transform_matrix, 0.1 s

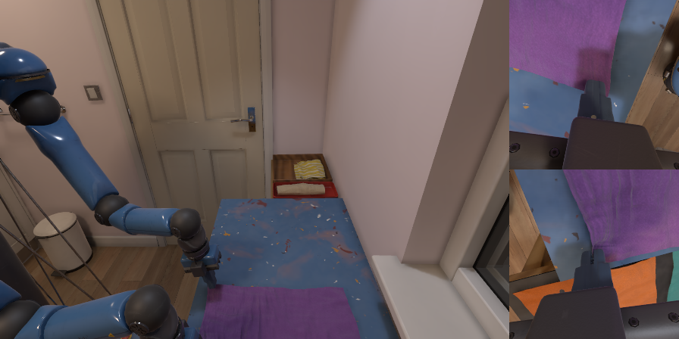R 584 -229 854, 17 0 -98, 98 0 17, 2. L 585 -4 853, 17 0 -99, -99 -1 -17, 0. Base. Camera 769 -507 1504, -7 87 -48, 100 6 -5
right matrix: -0.004 0.985 0.173 0.584 1.000 0.004 0.002 -0.229 0.002 0.173 -0.985 0.854; gripper: 0.002
left matrix: 0.007 -0.985 0.170 0.585 -1.000 -0.007 0.000 -0.004 0.001 -0.170 -0.985 0.853; gripper: 0.000
base: 0.000 0.000 0.000

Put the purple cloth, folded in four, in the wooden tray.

right matrix: -0.004 0.982 0.190 0.583 1.000 0.004 0.002 -0.229 0.001 0.190 -0.982 0.865; gripper: 0.003
left matrix: 0.007 -0.982 0.187 0.584 -1.000 -0.007 0.000 -0.004 0.001 -0.187 -0.982 0.866; gripper: 0.003
